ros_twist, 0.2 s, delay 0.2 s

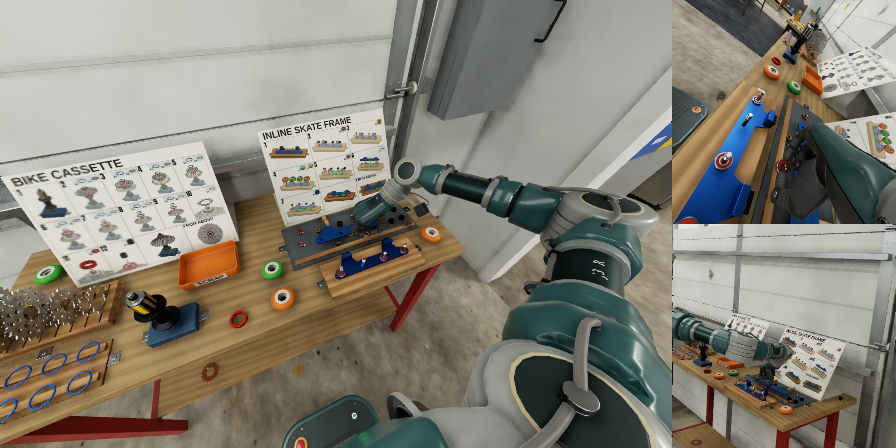R 484 -283 43, 0 0 -100, 16 99 0, 8, tips 17 30 107, 18 62 108, 6 44 67, -9 40 59, -21 40 53. Base. Head -23 48. Camera 126 -36 567, 62 -26 -74, -39 -92 0

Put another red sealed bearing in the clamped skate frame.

twist: {linear: {x: -0.144, y: 0.097, z: 0.015}, angular: {x: 0.01, y: 0.03, z: 0.59}}
gripper: {position: 0.004}
thumb: {thumb_x: 0.000, thumb_y: 0.000, thumb_z: 0.000}
index: {index_x: 0.000, index_y: 0.000, index_z: 0.000}
middle: {middle_x: 0.000, middle_y: 0.005, middle_z: -0.003}
ring: {ring_x: -0.004, ring_y: 0.008, ring_z: -0.007}
little: {little_x: 0.000, little_y: 0.000, little_z: 0.000}
cmd_vel: {linear: {x: 0.000, y: 0.000}, angular: {z: 0.00}}
head: {pan: 0.00, tilt: 0.00}
